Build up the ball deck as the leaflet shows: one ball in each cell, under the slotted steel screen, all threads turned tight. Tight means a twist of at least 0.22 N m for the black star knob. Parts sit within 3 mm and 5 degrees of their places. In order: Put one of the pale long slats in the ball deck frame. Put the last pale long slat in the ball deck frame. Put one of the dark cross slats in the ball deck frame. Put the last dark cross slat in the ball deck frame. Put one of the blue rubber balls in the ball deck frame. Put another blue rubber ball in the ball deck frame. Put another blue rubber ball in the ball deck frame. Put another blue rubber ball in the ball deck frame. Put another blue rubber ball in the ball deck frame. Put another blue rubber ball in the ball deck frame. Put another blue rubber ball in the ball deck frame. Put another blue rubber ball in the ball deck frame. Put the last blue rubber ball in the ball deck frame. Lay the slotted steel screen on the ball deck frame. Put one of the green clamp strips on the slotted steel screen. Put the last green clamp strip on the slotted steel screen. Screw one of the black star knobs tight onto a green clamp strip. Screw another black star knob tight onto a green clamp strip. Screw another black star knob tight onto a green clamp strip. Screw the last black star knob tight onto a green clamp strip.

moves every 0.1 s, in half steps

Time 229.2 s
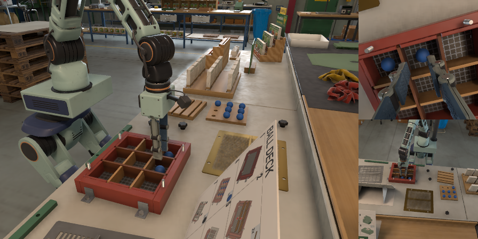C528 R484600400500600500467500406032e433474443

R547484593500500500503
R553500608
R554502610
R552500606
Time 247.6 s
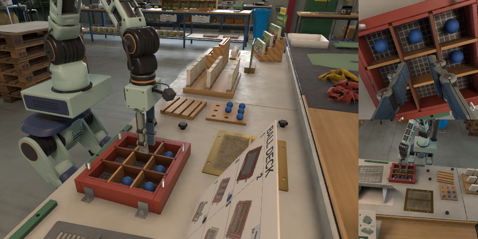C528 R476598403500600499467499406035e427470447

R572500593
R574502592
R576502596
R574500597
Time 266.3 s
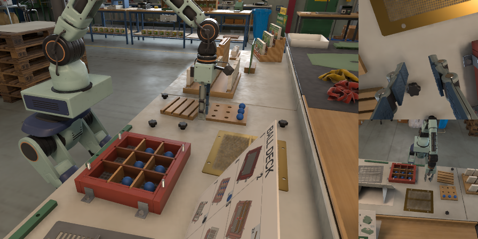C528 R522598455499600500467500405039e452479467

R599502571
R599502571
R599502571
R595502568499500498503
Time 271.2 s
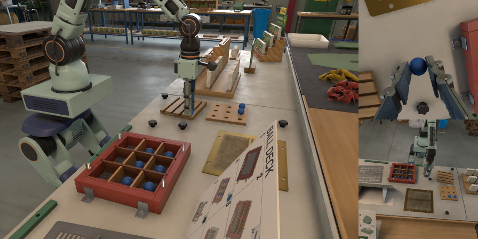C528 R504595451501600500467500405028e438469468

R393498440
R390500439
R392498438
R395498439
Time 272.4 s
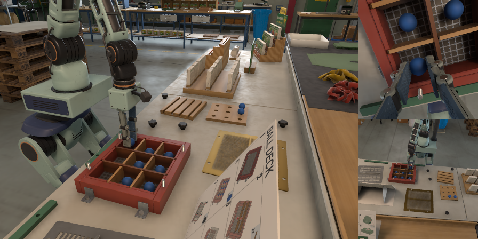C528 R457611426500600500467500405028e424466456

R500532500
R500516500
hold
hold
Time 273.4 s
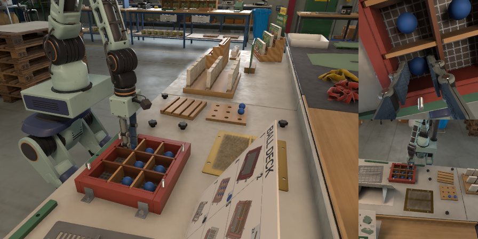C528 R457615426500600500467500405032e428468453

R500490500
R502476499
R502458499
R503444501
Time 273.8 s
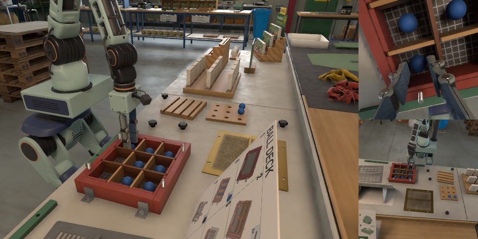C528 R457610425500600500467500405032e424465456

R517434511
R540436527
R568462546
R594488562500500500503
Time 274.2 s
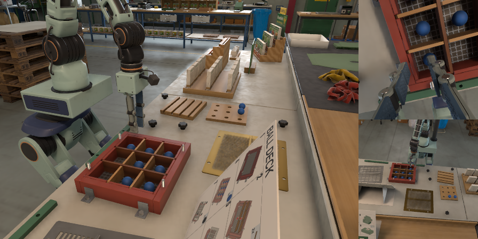C528 R465598431500600500467500405032e418462464

R605502570
R607502573502500499504
R606502572
R605502570
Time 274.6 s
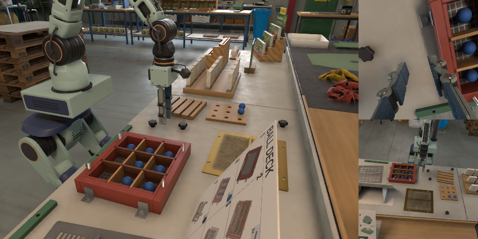C528 R489598446500600500467500406036e430466467

R604502568
R603502569
R603502571
R603502571500500496503
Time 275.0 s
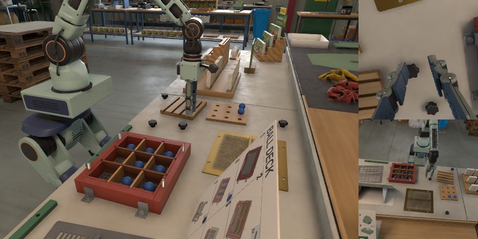C528 R512598461500600500467500406036e444473471

R604502568
R605500570501500497503
R607502569
R604502568
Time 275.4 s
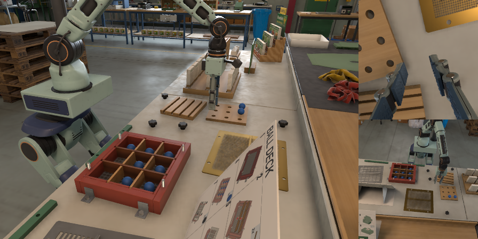C528 R534598476500600500467500406041e459484477

R605502570
R605502570
R597502563500500496500
R589504556500500496503
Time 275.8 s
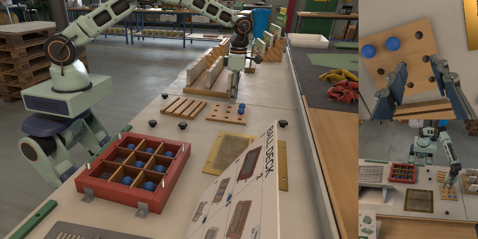C528 R557599491501600500467500406041e473503484

R565518539
R538532521
R517522507
hold
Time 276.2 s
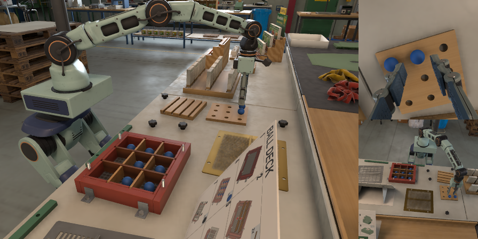C528 R566603497501600500467500405044e479519488

hold
R500500500
R502502499
R502514499
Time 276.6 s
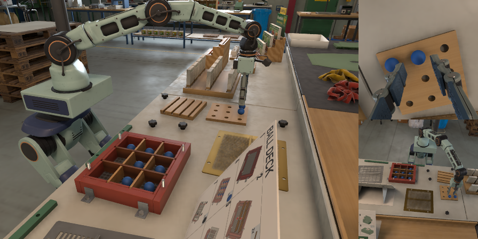C528 R566603497502600500468501405044e479518487

R500528500
R500538500
R500538500
R502534499
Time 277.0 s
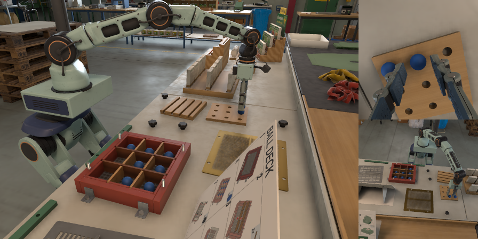C528 R566610497502600500468501405044e480521488

R500530500
R500520500
hold
hold
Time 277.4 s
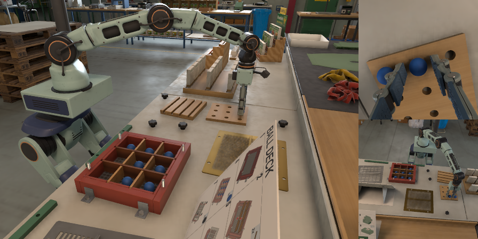C528 R567615497502600500468501405044e481523488

R500500500500500500480
hold
hold
hold
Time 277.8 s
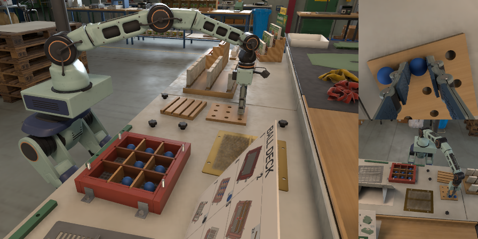C528 R567615497502600500468501405029e481523488

hold
hold
R500500500500500500494
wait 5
R500476500
R499450498
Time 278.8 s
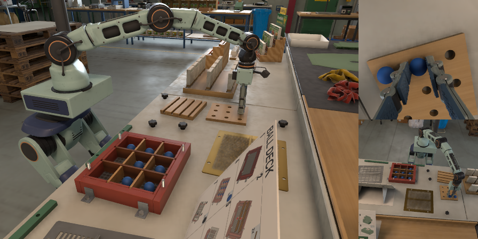C528 R567613497502600500467501405028e480522488

R492426493
R480420483
R455432460
R430460437
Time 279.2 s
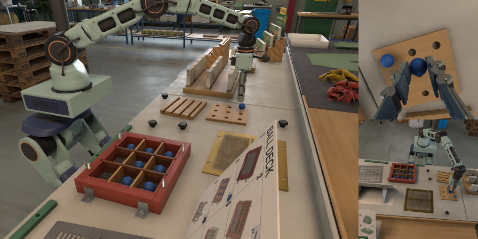C528 R562598493503600500468501405028e475508485

R413482421
R409492418
R406498418
R406500418
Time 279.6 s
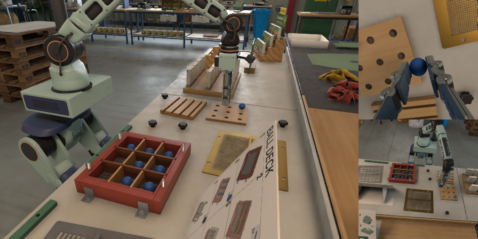C528 R542595475503600500467502406028e461487476

R406500418
R405498416500500504500
R406498418
R408500417
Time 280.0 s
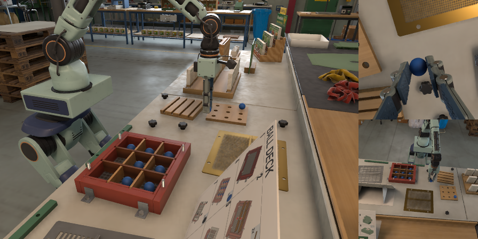C528 R521595457502600501467501406028e448476469

R408498417
R409498418
R409498418
R405498416
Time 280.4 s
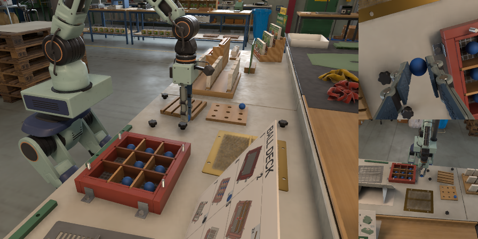C528 R501595439502600501467501406028e436470463

R406498418
R408498417499500503500
R408500417
R407500415
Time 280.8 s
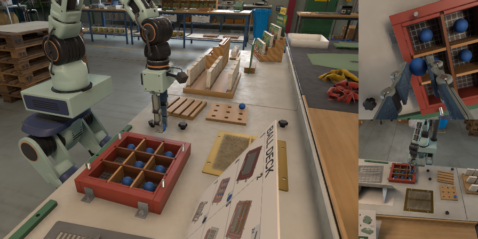C528 R481595421501600501467501406028e427466458

R407498415
R406498418499500503500
R406500418
R409502418
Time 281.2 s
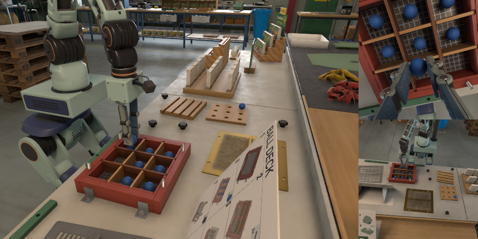C528 R460595403501600501467501406028e419465453

R416512424
R426526434
R455548460
R485562483
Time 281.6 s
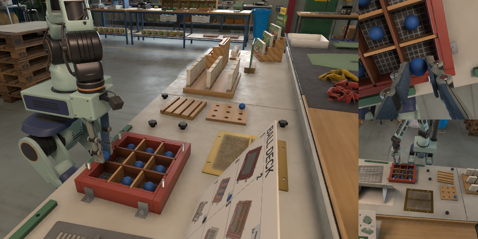C528 R445600390501600501467501406028e418468444

R499568498
R501564502
R501548502
R501532502
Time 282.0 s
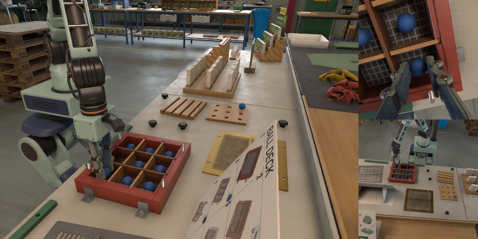C528 R444614389500600500467500406028e423473436

R501516502
hold
hold
hold
R500500500500500500510
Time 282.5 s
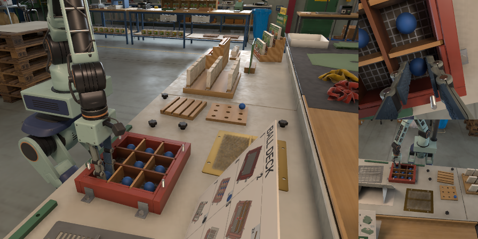C528 R445616390500600500467500406028e423474435

R500500500500500500504
hold
hold
hold
hold
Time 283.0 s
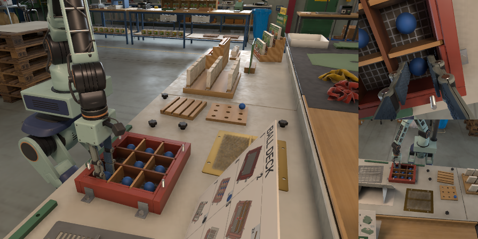C528 R445616390500600500467500406032e423474435

R500490500
R500476500
R499458498
R503442501
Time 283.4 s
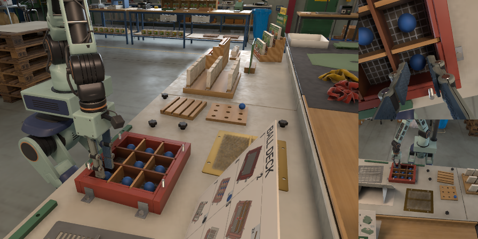C528 R444609389500600500467500406032e421472438

R517432516
R536436535
R560460561
R578488579502500499503
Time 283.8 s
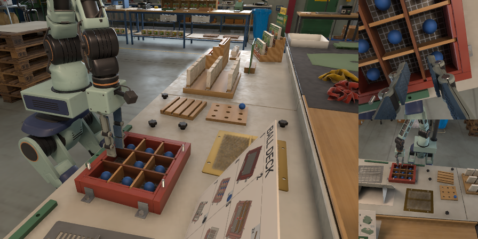C528 R454598399501600500467500406032e419466449

R590500589501500497503
R590502589501500497500
R589502587501500497500
R590502589
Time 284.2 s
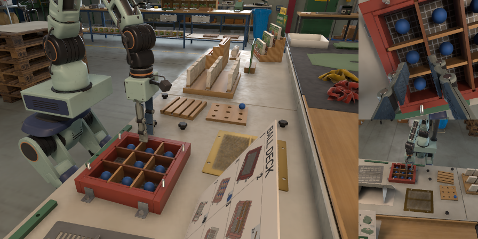C528 R475598419502600500467500406035e425466456

R587500588503500496500
R589500587
R590500589
R591500591500500496503
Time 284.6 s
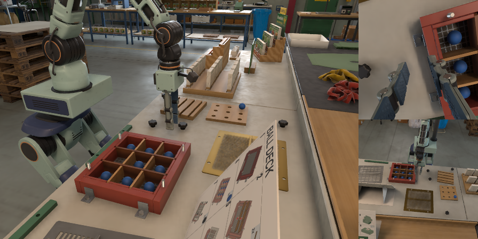C528 R494598438503600500467501406035e433468462

R591500591
R589500587
R592502588503500496500
R590502589
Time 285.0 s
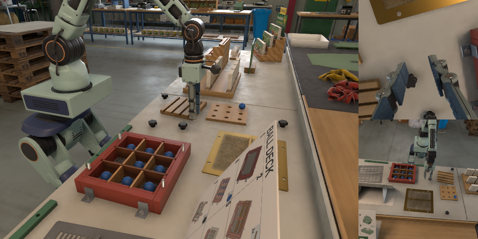C528 R514598457505600501467502406038e443472468

R590500589500498496500
R590500589500498496500
R590500589502500495503
R590502589
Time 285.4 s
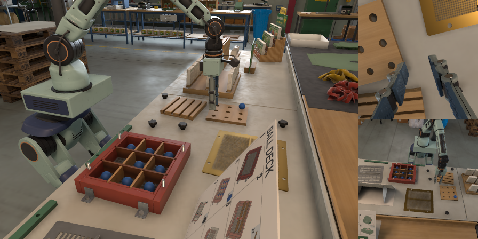C528 R534598476507600501467503406040e454480476

R590502589
R589502587501500497500
R589500587502500495500
R591500591
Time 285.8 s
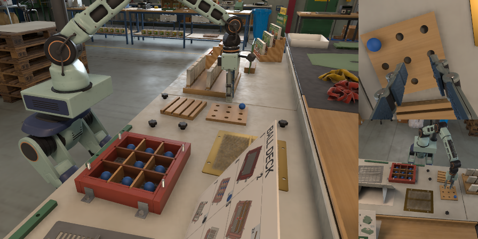C528 R554598495508600501467504406041e466494485

R588502585
R581506575500500496500
R556520552
R529532526
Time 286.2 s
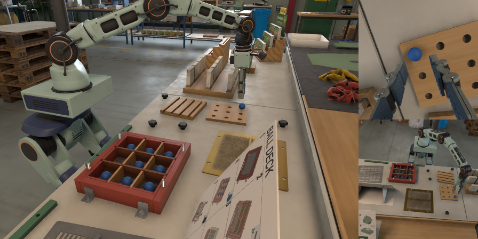C528 R568601510509600501468504405041e477514493

R513522509
hold
hold
hold
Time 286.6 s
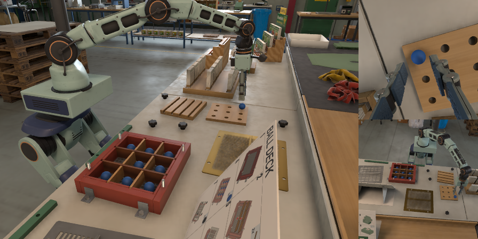C528 R569603510510600501468504405041e478517494

R504516498502500499500
R504532498
R504538498
R504536500
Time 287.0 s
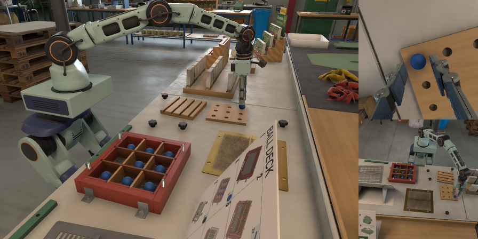C528 R570609510510599502468505406041e479519494

R504534500
R503530501
R501518502
hold
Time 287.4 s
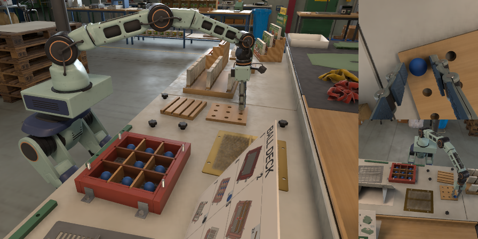C528 R570615510510599502468505406041e480523494

hold
R500500500500500500483
hold
hold
hold
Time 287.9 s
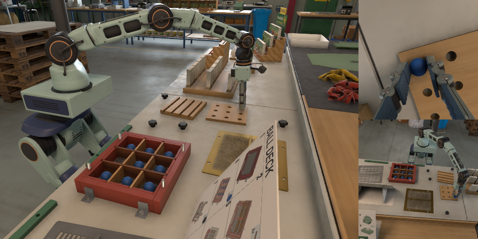C528 R570615510510599502468505406029e480523494

hold
hold
R500500500500500500494
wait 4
R500476500
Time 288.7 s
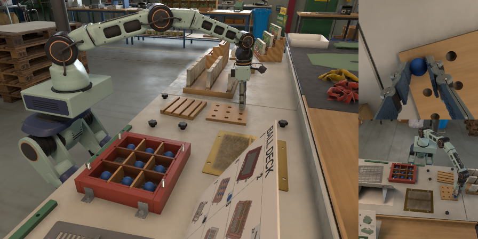C528 R570614510510599502468505406028e480523494

R499452498
R492426493
R483422484
R459434463
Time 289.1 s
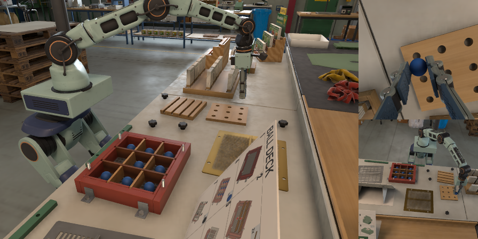C528 R568599508511599502468505406028e477514493

R432458441499500503500
R414478425
R408490421500500504500
R406500422498500505500
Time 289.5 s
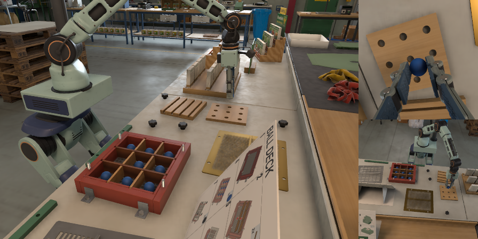C528 R549595492510599502467505406028e464491485

R405500420498500505500
R407500419
R410498420500500504500
R407500419498500505500
